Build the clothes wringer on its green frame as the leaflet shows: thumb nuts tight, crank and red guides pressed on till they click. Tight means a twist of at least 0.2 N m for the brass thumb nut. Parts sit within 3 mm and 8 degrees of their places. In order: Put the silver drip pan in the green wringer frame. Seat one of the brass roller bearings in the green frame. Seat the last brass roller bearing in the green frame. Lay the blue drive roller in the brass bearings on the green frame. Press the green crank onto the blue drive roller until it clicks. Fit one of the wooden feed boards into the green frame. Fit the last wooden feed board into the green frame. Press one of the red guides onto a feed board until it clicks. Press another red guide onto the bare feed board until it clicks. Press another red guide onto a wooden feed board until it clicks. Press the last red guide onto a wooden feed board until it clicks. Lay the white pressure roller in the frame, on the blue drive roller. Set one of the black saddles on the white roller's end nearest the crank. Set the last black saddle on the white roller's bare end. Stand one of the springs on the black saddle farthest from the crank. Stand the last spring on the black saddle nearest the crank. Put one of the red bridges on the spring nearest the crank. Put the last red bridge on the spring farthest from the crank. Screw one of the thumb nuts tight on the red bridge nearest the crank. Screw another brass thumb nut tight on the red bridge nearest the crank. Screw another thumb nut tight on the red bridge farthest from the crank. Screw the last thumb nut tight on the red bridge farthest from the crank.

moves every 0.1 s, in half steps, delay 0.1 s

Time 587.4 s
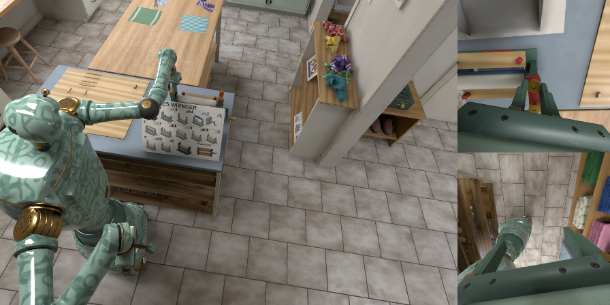C557 R441737303500600501512501401110e400703244 L447755516500600500411500545023e432715446

L499496498500500500500
hold
L499496498500476500517
L499496498500434500500
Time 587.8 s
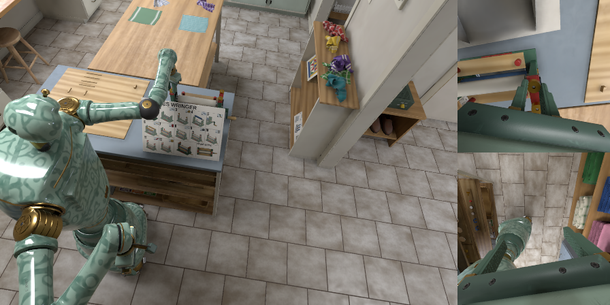C557 R441737302500600501512501401110e400703244 L447755516499600500412499548023e432715447

L499498498500404500500
L498500501500396500500
L498500501500394500500
L498500501502394499500
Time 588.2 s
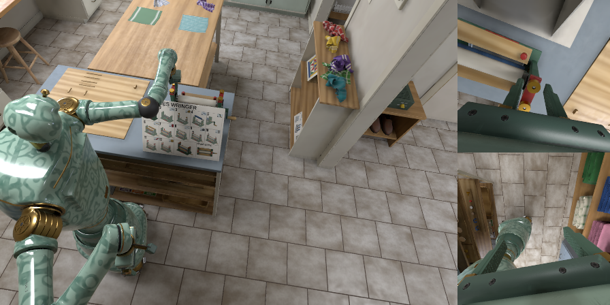C557 R441738302500600501512501401110e400703244 L447754516499600500400499491040e432711446

L500498500502392499500
L500498500502392499500
L498500501499394498500
L498500501499394498500
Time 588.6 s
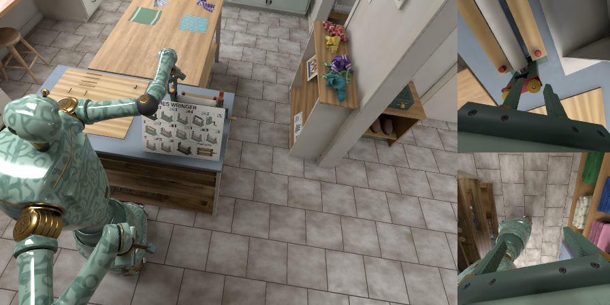C557 R441738302500600501512501401110e400703244 L447754516499600501436500423040e432707445

L498500501500394500500
L499498498500394500500
L499498498502394499500
L500500500502394499500
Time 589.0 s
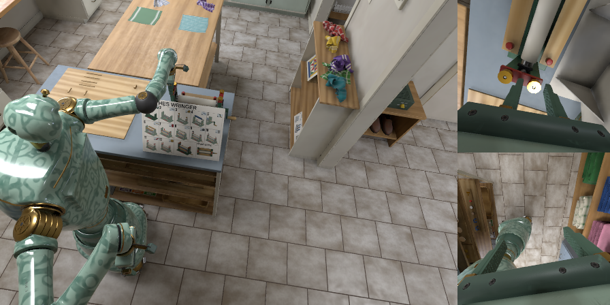C557 R441737302500600501512501401110e400703244 L447754516499600500509500400040e432703445

L498500501500394500500
L498498501500394500500
L498498501500394500500
L500500500501394497500
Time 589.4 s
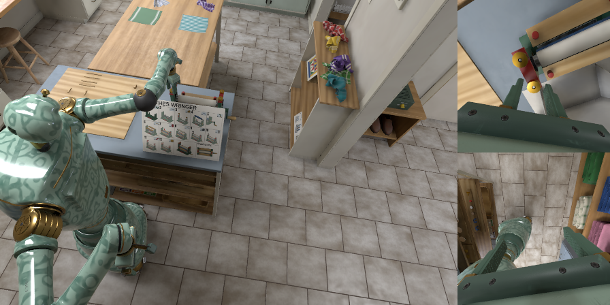C557 R441737302500600501512501401110e400703244 L447754516499600501577501436040e431700445

L500500500502394499500
L499500498500394500500
L498498501500394500500
L498498501502394499500e496480500
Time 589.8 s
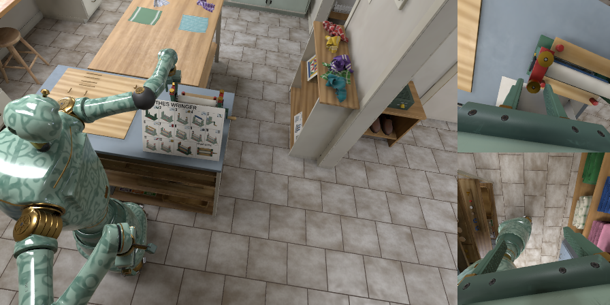C557 R441738302500600501512501401110e400703244 L447755516499600500598501518040e431697446

L500498500502392499500
L499498498502392499500
L500498500502394499500
L500500500502394499500
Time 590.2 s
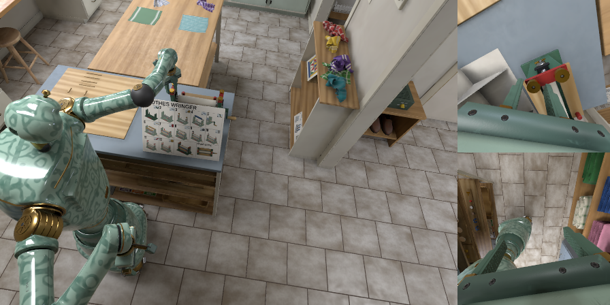C557 R441737302500600501512501401110e401703244 L447754516499600501556500583040e430694446

L500500500501394497500
L498500501501394497500
L498498501500418500500
L500498500500458500500
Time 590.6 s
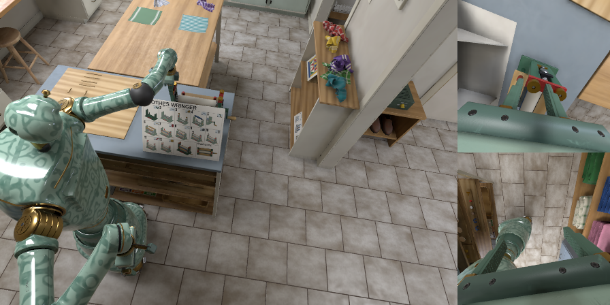C557 R441737302500600501512501401110e401703244 L447754516500600501491499600040e430693446

L500500500
hold
hold
L499498498500524500460
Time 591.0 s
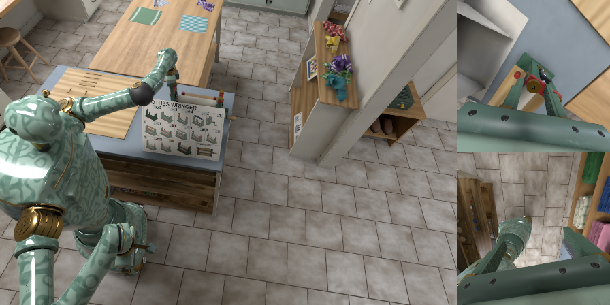C557 R441737302500600501512501401110e401703244 L447754516500600500473499596040e430692446

L499498498500562500500
L500500500498590501500
L498500501498600501500
L498500501500600500500
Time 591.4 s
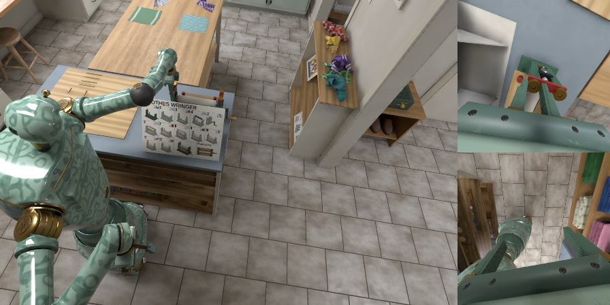C557 R441737302500600501512501401110e401703244 L447754516499600500511500599023e430693446

L498500501500600500500
L498500501500600500500
L498498501500600500500
L498498501499602503500
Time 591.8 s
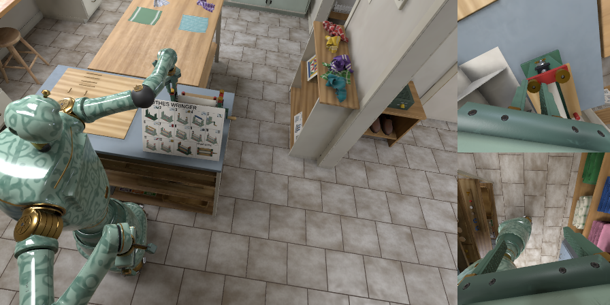C557 R441737302500600501512501401110e401703244 L447754516500600500575500566023e430696446

L498498501499602503500
L499498503500600500500
L501498502500600500500
L500498500500600500500
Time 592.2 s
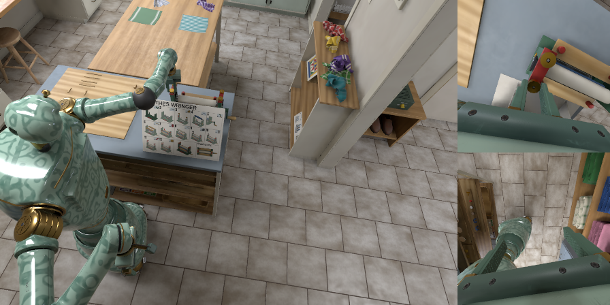C557 R441737302500600501512501401110e401703244 L447755516500600500599500489023e431699446

L500498500501602502500
L500498500501588502500
L500498500500564500500
L500498500500548500500
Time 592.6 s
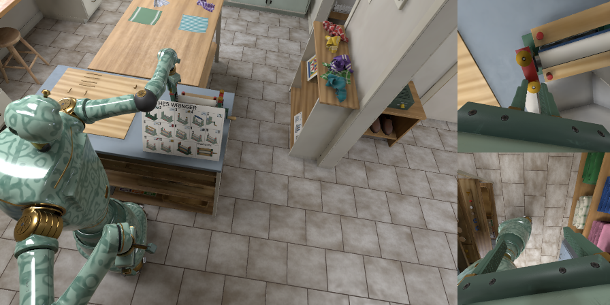C557 R441737302500600501512501401110e401703244 L447755516499600500574501433023e432702445

L500498500500542500500
L500498500500542500500
L500498500500542500500
L500498500500540500500
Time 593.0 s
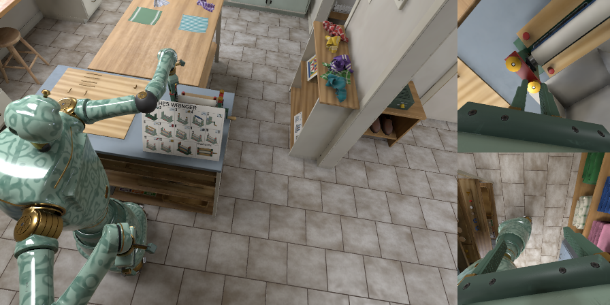C557 R441737302500600501512501401110e401703244 L447755516500600500548500412023e432703445

L500498500500540500500
L498498501500542500500
L498498501498542501500
L498498501498536501500
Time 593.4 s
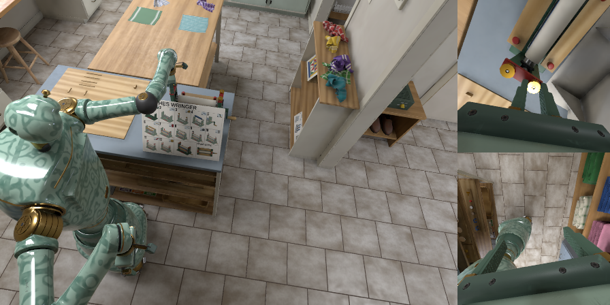C557 R441737302500600501512501401110e401703244 L447755516500600500516500401023e432705446

L500498500500526500500
L498500501500498500500
hold
hold
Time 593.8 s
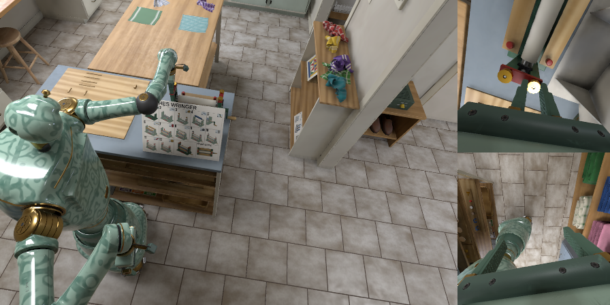C557 R441737302500600501512501401110e401703244 L447755516499600500505500400023e432705446

hold
hold
L500500500500498500517
hold
hold
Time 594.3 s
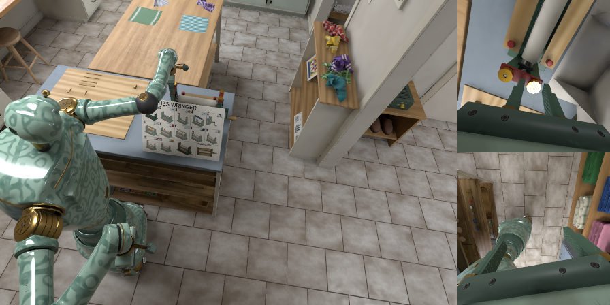C557 R441737302500600501512501401110e401703244 L447755516499600500507500400039e432705446

hold
L497496499
L498480501500494500500
L502460504500488500500
L506450511500468500500
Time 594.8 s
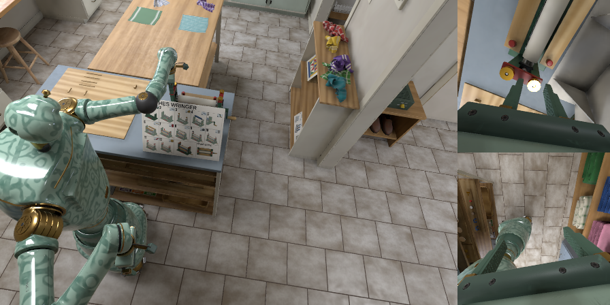C557 R441737302500600501512501401110e401703244 L447752516499600500510500401039e432704446

L510452515500444500500
L513454520500430500500
L514456522501428497500
L516456521501428497500
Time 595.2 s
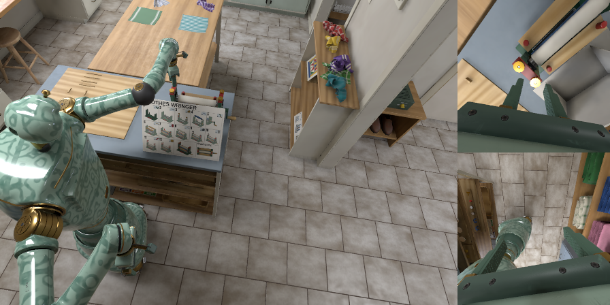C557 R441737302500600501512501401110e401703244 L449742520499600500549500413039e430696450

L516456521500428500500
L514454522500426500500
L514456522499426498500
L514460517501436497500
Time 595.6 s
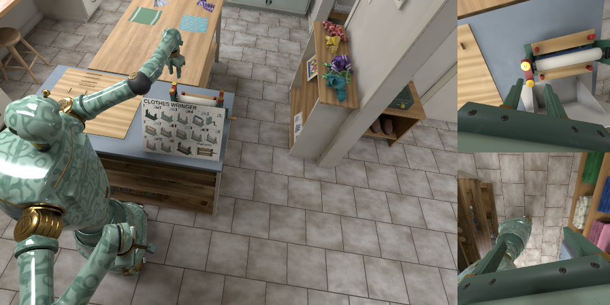C557 R441737302500600501512501401110e401703244 L453733524499600500587501450039e426689457

L510468515502448499500
L507476510500462500500
L505484509499474498500
L503492505499488498500
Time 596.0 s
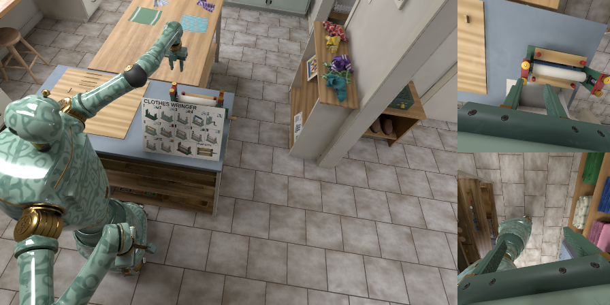C557 R441738302500600501512501401110e401703244 L455726527500600500599500483039e422685464

L501496502500496500500
hold
hold
hold
hold
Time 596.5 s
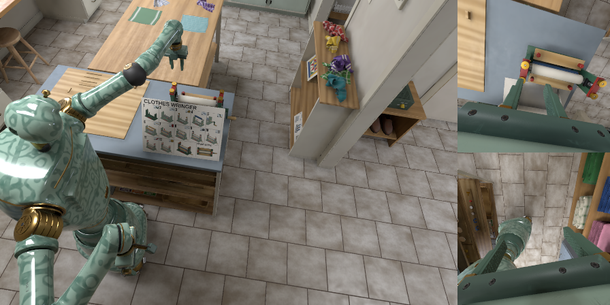C557 R441737302500600501512501401110e401703244 L455726527500600500599500487039e421684465

hold
hold
hold
L497500499
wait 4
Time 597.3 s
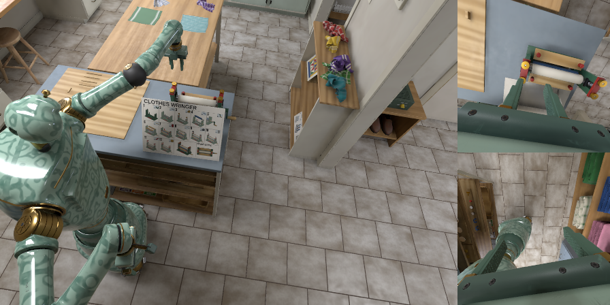C557 R441737302500600501512501401110e401703244 L455726527500600500599500487039e421684465

hold
hold
hold
hold
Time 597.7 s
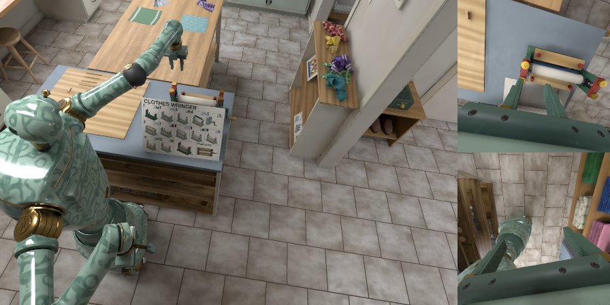C557 R441737302500600501512501401110e401703244 L455726527500600500599500487039e421684465

done
